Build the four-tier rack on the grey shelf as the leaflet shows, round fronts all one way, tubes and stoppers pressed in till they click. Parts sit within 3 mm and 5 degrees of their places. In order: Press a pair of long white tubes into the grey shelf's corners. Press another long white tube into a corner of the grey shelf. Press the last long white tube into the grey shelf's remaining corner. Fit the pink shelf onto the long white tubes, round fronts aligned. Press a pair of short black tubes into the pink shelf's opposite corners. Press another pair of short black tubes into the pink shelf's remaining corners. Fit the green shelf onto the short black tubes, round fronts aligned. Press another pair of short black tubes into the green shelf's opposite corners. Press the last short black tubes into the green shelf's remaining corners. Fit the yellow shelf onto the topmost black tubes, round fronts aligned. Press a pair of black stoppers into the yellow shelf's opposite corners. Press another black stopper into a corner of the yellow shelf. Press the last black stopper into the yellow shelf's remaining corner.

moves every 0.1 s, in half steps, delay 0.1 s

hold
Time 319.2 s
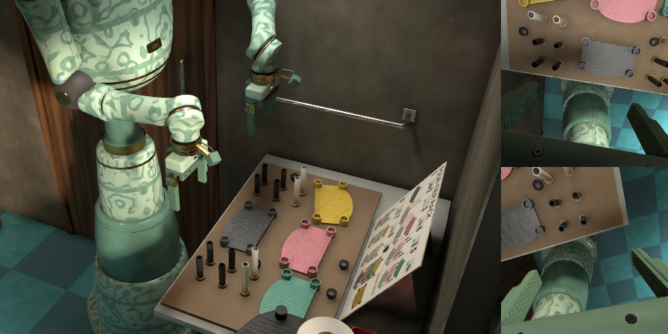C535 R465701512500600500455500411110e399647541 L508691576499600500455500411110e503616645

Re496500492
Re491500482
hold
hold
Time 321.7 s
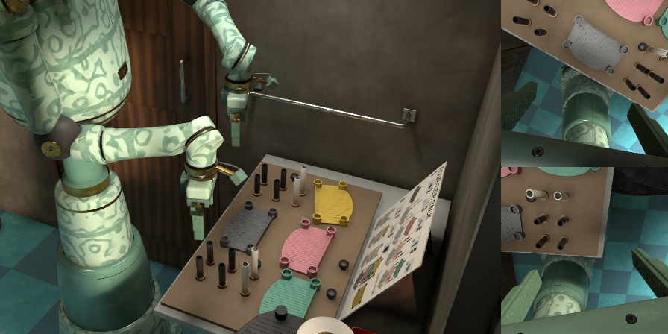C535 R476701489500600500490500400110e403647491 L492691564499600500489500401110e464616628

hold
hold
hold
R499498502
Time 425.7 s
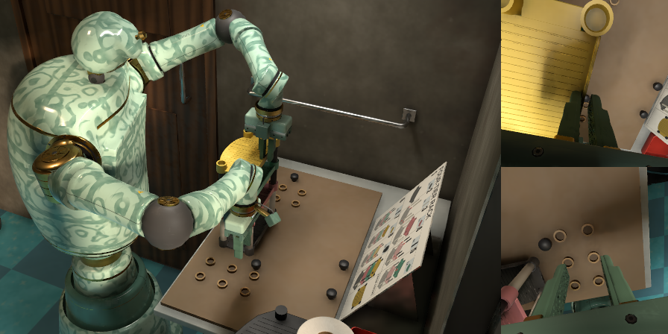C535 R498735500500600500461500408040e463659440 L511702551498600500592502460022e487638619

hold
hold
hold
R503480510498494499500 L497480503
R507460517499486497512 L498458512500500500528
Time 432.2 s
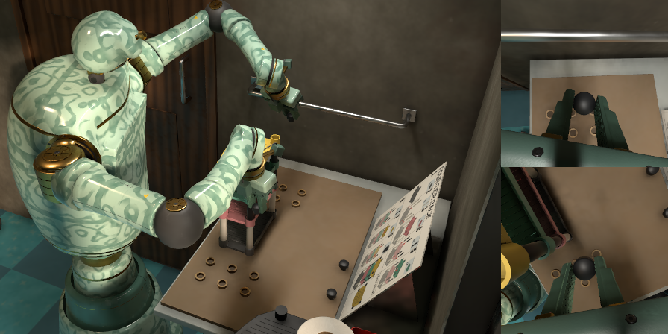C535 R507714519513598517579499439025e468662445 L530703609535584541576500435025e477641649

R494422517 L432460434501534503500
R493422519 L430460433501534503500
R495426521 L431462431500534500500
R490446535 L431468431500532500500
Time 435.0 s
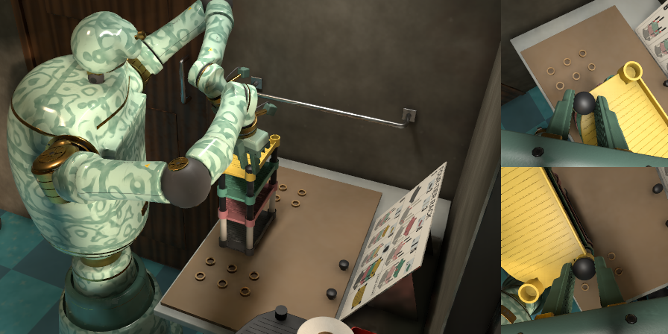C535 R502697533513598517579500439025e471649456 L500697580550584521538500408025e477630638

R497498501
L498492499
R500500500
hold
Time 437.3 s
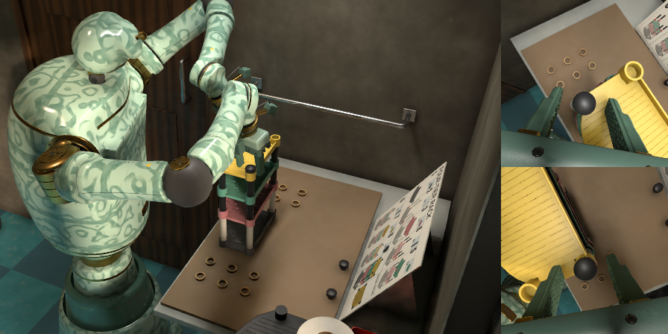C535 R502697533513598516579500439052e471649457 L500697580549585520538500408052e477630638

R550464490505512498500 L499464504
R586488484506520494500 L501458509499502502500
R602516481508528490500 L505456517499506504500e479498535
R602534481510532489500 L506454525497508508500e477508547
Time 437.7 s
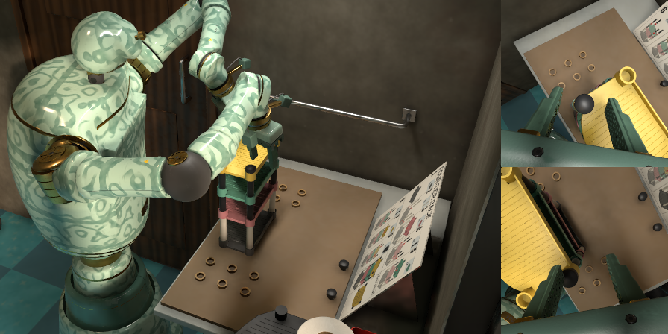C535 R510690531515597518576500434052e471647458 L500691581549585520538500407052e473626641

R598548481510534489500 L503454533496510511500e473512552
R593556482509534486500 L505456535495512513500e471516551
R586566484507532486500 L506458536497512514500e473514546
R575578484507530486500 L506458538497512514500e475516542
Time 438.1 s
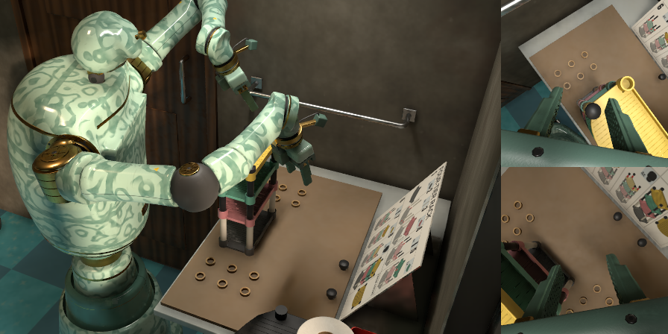C535 R535700527528594519555500417052e475656460 L502680588543589513530500405052e467629652

R564588486507528487500 L504456537497512514500
R553594489505524487500 L504458537497512514500
R546598491503522486500 L504458537497512514500
R544600490504524489500 L504458537499514515500
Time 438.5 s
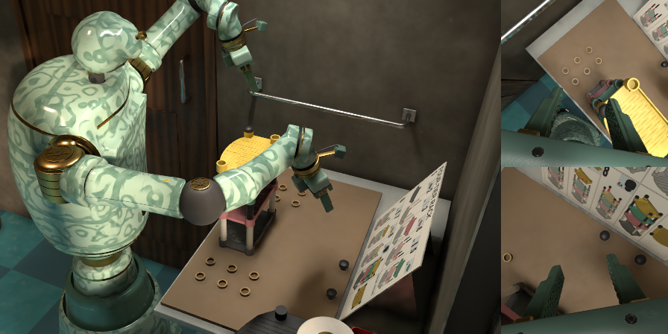C535 R550718523540590516537500407052e477668464 L503671596534594507521500402052e462632660

R544600490504524489500 L506458536499514515500
R544600490502522488500 L505460535500512513500
R541600491501520490500 L503464533500508511500
R537594492501516492500 L503468529499506508500
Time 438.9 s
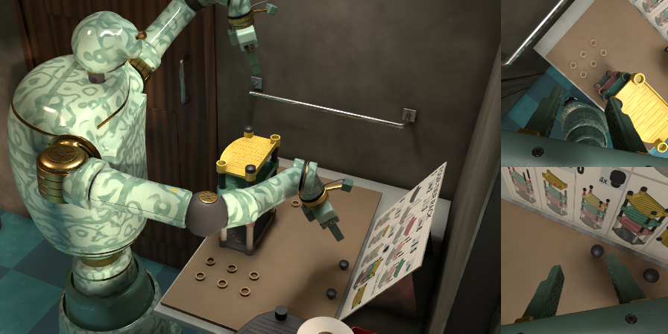C535 R560740521549587510520500402052e478681471 L504662604524597502510500401052e458632663

R527578495502508494500 L503474522
R516558497501502496500 L501482515
R507532498 L499490508
R500510500 L499496502
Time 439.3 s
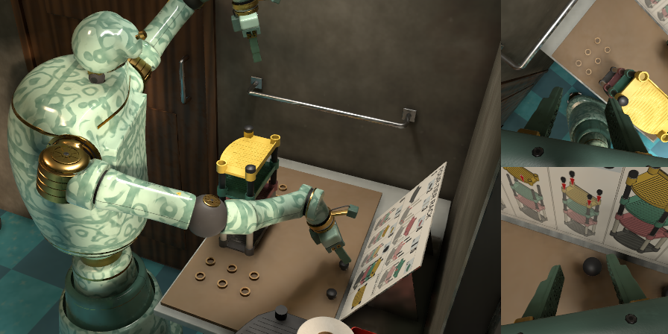C535 R567758519552585507513500401052e477691482 L505656609521598501507499400052e456631664

hold
hold
hold
hold
R499498502
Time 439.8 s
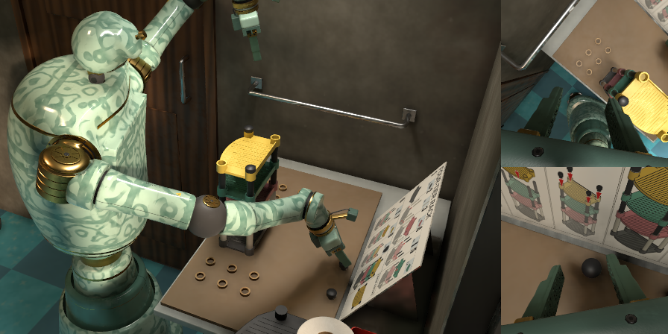C535 R567759519553585507513500401052e477692482 L505656610521598501508500400052e456631664

hold
hold
hold
R505510493
R508520488
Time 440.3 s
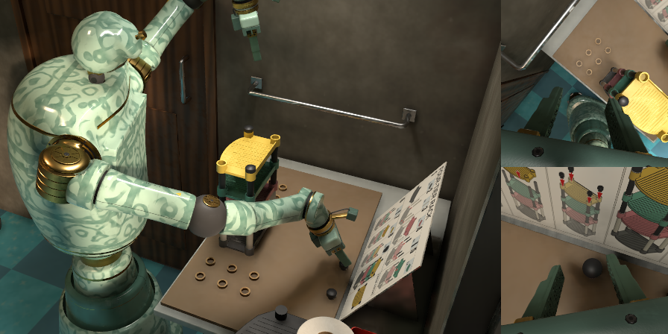C535 R567759519553585507513500401052e477692483 L505656610521598501508500400052e456631664

R505520491
R499516497
R498512499
R500508500
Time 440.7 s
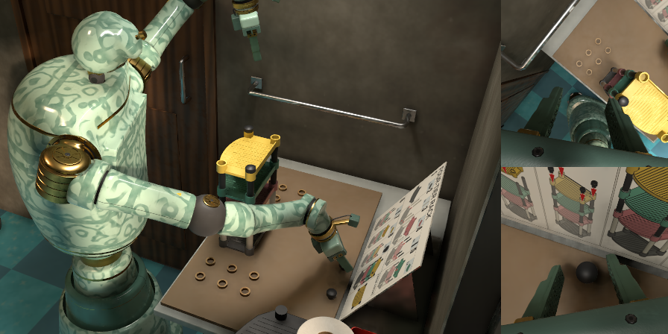C535 R568763518553585507513500401052e476694486 L505656610521598501508500400052e456631664

hold
hold
R498498499500500500460
R498498499500500500460
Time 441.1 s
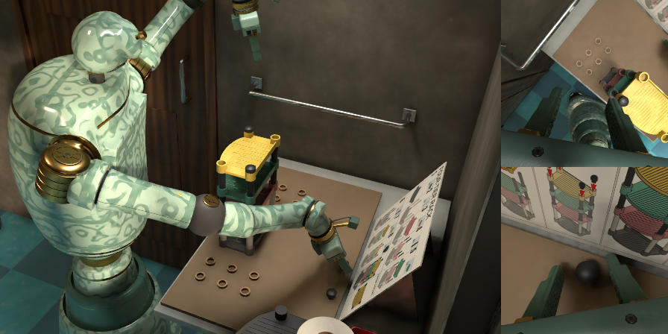C535 R568764518553585507513500401052e476695487 L505656610521598501508500400052e456631664

R500500500500500500460
R500500500500500500490
R498498499500500500490
R498498499500500500490
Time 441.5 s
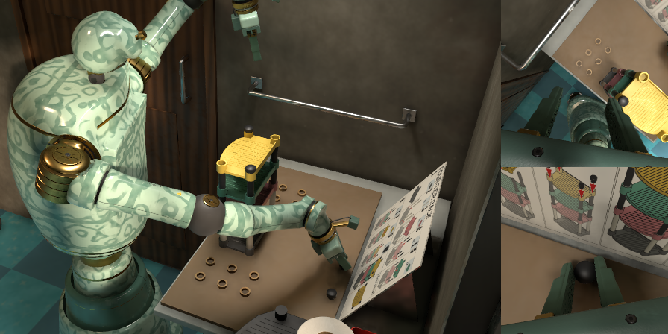C535 R568764518553585507513500401025e476695487 L505656610521598501508500400052e456631664

hold
hold
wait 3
R497474501
R494448504e508466465
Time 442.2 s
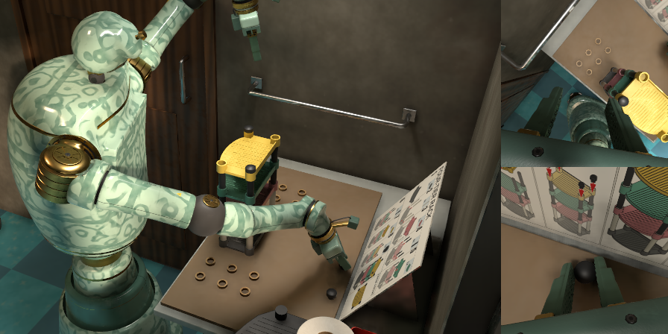C535 R568764518552585507513500401025e476695487 L505656610521598501508500400052e456631664

R487426514
R476414526500500500500
R470406532
R469404534
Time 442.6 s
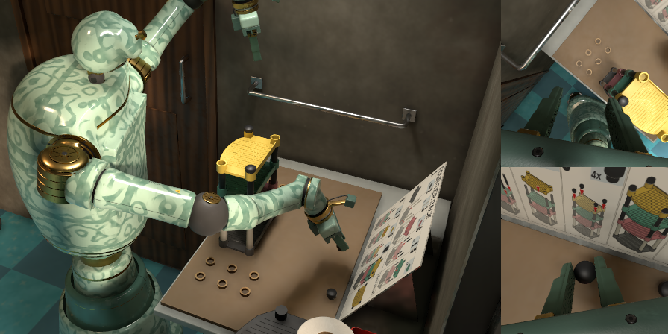C535 R564747522553584507513500401025e478686478 L505656610521598501508500400052e456631664

R469406536e507444486
R466406537e506440494
R466406537
R468406537
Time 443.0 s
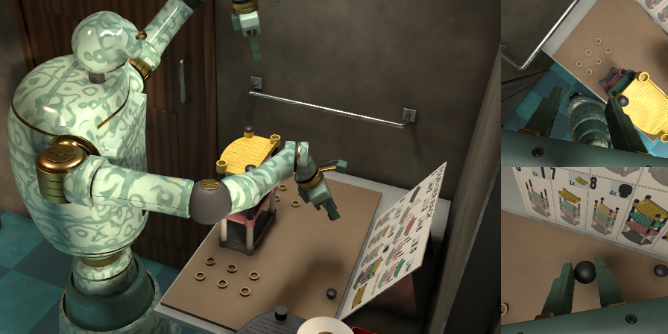C535 R557726530553584507513500401025e479674474 L505656610521598501508500400052e456631664

R465410541
R461416546498500499500
R451426555
R444438563
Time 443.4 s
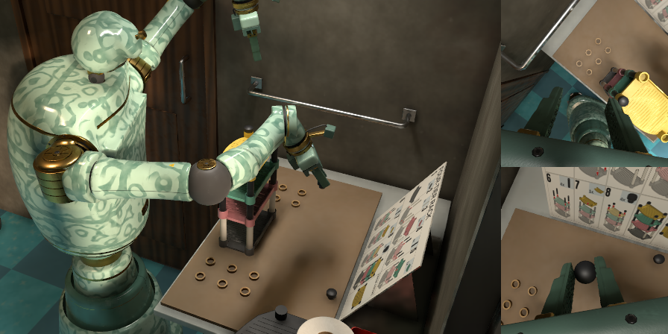C535 R549708539553584507513500401025e479663475 L505656610521598501508500400052e456631664

R440448568
R437456571
R436458573
R436458573
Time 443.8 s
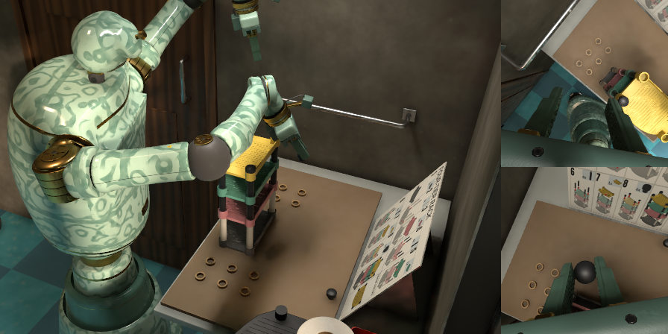C535 R536697554553584506513500401025e479654483 L505656610521598501508500400052e456631664

R437460571
R441466566
R455482550
R470496532
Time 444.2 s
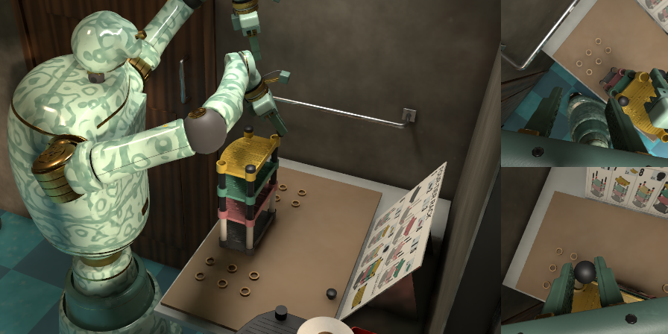C535 R523689569553585506513500401025e477645495 L505656610521598501508500400052e456631664

R486500516
R494500504
R498500499
hold
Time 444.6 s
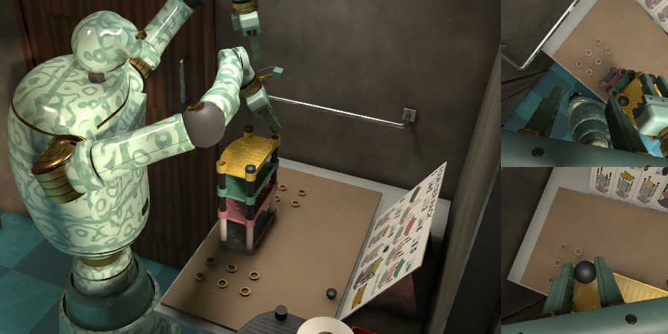C535 R520689572553585506513500401025e476644498 L505656610521598501507500400052e456631664

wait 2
R501508498
R503516497
R503520497
R501518498
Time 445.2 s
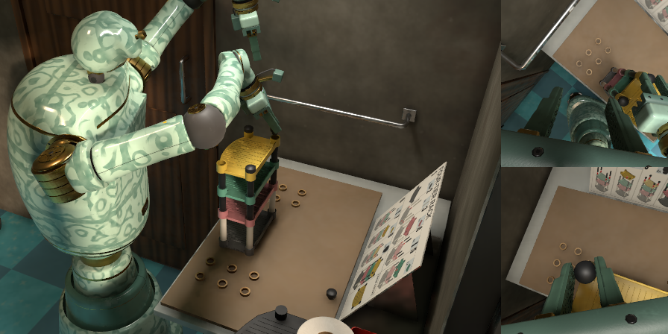C535 R520691572553585507513500401025e476645498 L505656610521598501508500400052e456631664

R498518499
R498516499
R500516500
R500516500
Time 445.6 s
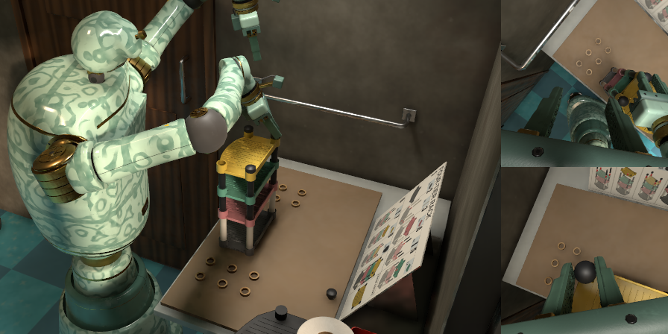C535 R521695572553585506513500401025e477647498 L505656610521598501508500400052e456631664

R498518499
R498522499
hold
hold
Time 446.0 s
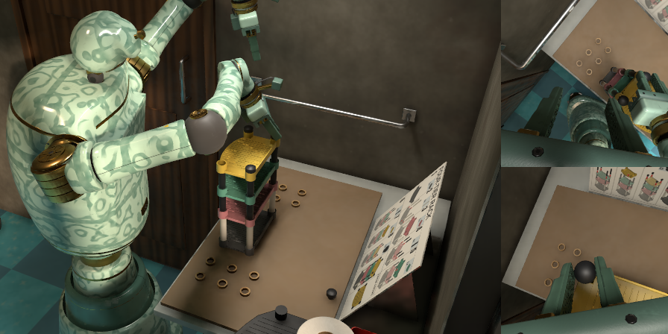C535 R521696572554584507513500401025e477648497 L505656610521598501508500400052e456631664

R500512500
R500502500
R499496502
R497490501
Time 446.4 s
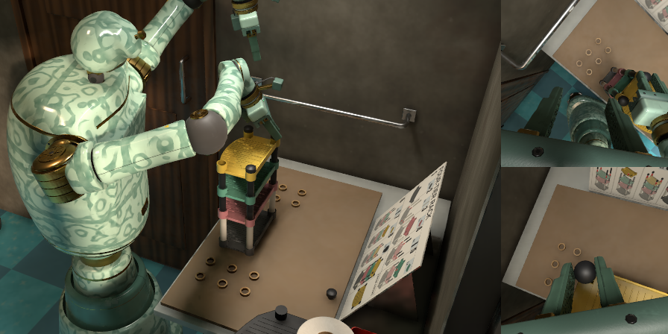C535 R521696572553584507513500401025e477648497 L505656610521598501508500400052e456631664

R498490499
hold
hold
hold
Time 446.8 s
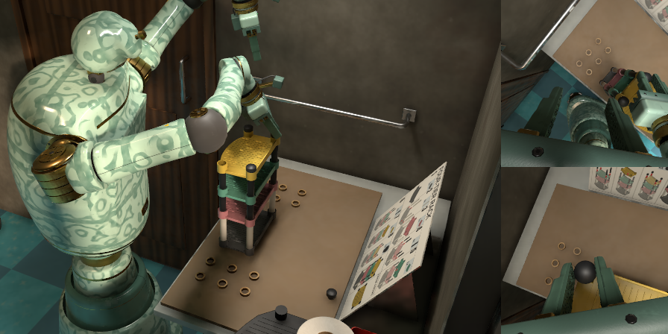C535 R521695572553585507512500401025e477647498 L505656610521598501508500400052e456631664

hold
hold
R498496499
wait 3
R498504499
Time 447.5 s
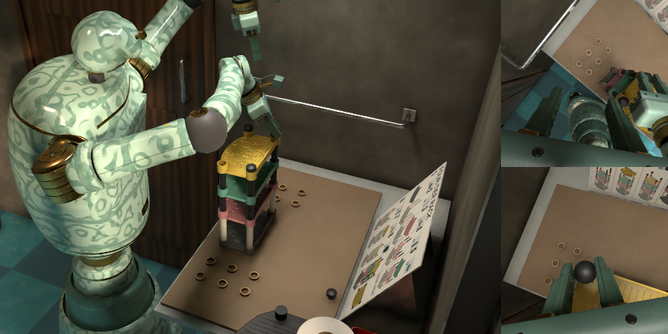C535 R521694572553585507512500401025e477647498 L505656610521598501508500400052e456631664

R498508499500500500527
hold
hold
hold
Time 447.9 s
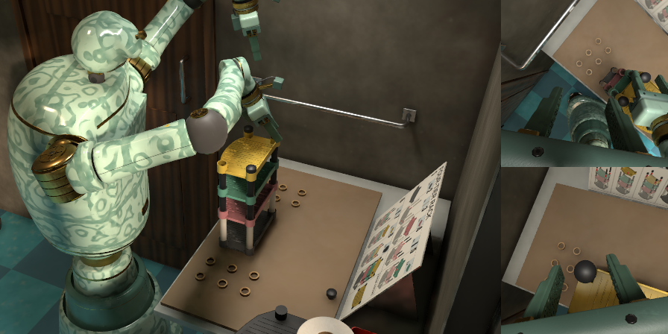C535 R521696572553585506512500401052e477647498 L505656610521598501508500400052e456631664

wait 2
R501476496
R505456487
R518464455499502502500
R533486425498504506500
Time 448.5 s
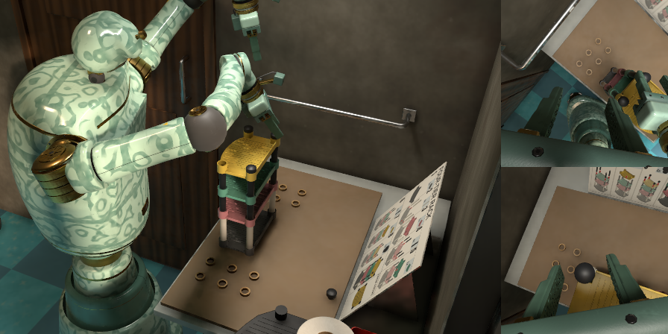C535 R521691571553585507512500401052e477645496 L505656610521598501508500400052e456631664

R540506410499506508500
R538524409500508511500
R537534411498508512500
R537538411498508512500
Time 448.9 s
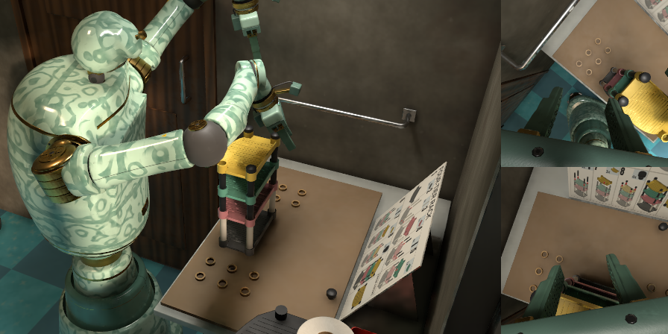C535 R528691555549587505509500400052e478647483 L505656610521598501507500400052e456631664

R537540413499508510500
R535540413499510510500
R533544416500510511500
R534550421500508511500
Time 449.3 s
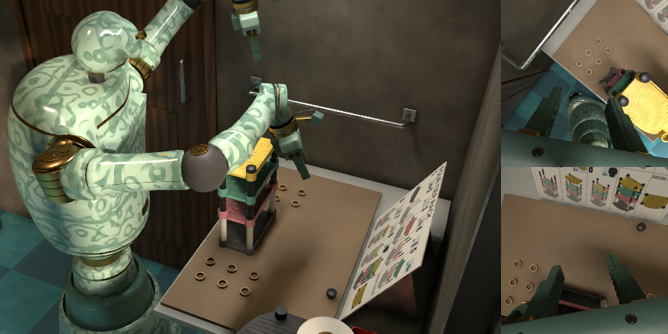C535 R538700533540591501502500400052e478653472 L505656610521598501507500400052e456631664

R529562428500508511500
R525574435499508510500
R522582444499506508500
R522584450501506509500
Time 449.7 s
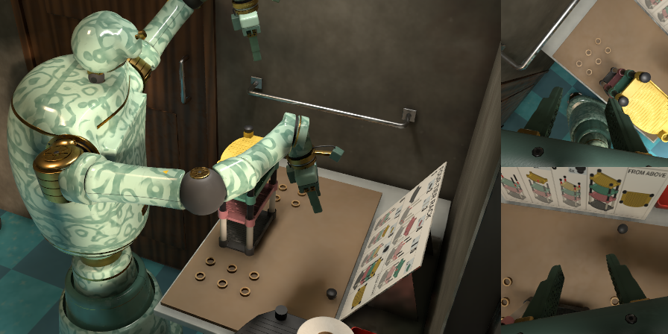C535 R545714517532595498496500400052e477663465 L505656610521598501508500400052e456631664

R519584452501508509500
R519586452500508506500
R519586452500506506500
R521584452502506507500
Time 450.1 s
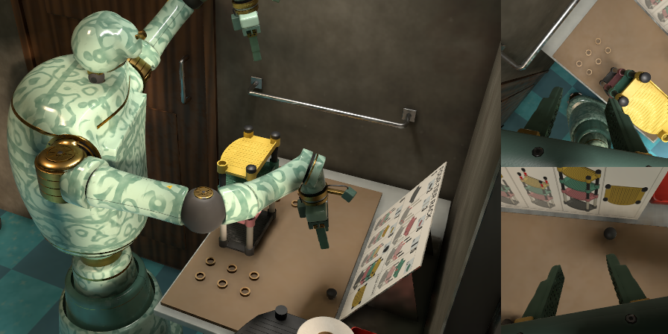C535 R550734505526597497490500400052e477674465 L505656610521598501508500400052e456631664

R520584454502504505500
R519580458501504504500
R512566470
R508548484
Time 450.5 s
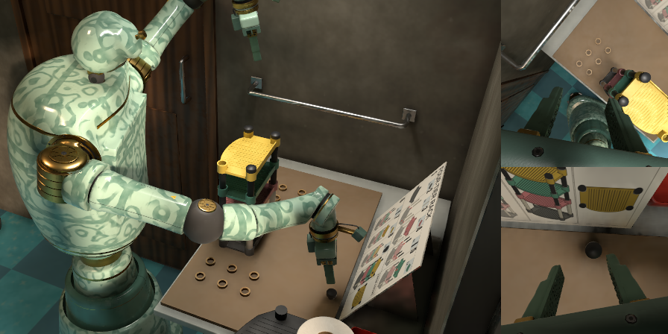C535 R554753495520598497487500401052e477685470 L505656610521598501508500400052e456631664

R505526493
hold
hold
hold
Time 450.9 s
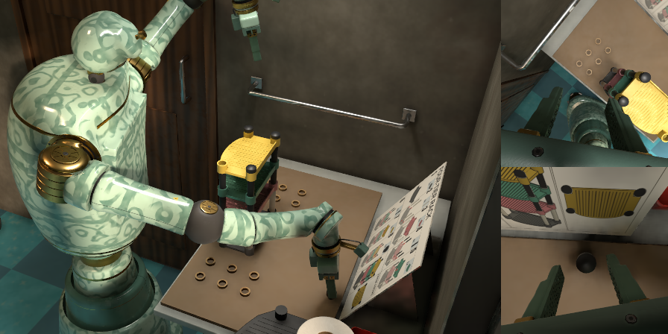C535 R555760492520598497486500401052e477689474 L505656610521598501508500400052e456631664

hold
hold
R499510497
R498520495
R499522497
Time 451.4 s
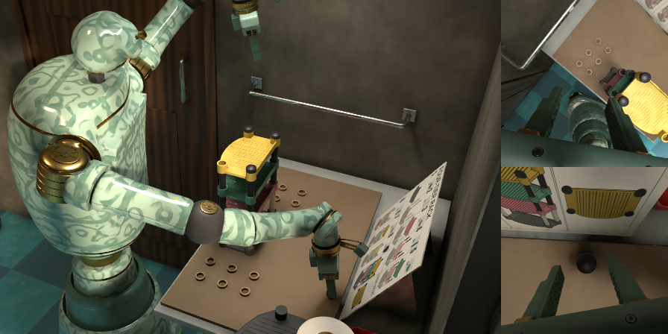C535 R555761492521598497486500401052e477689474 L505656610521598501508500400052e456631664

R500516500
R499512502
R497508501
hold
